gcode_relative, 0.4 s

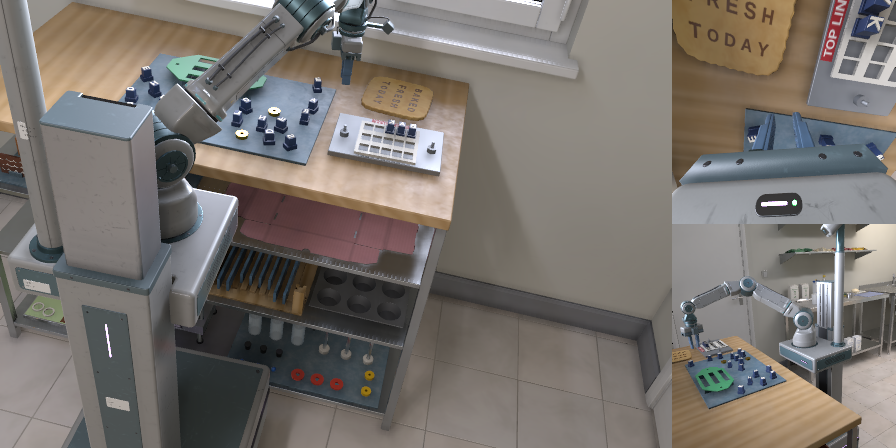R 645 -273 94, 0 0 -100, -97 -23 1, 25. Base. Camera -948 -418 971, 76 5 -65, 17 -98 11

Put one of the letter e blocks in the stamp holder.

G91 G1 X41.3 Y57.8 Z-24.0 A-0.1 B0.2 C5.6 S24.8
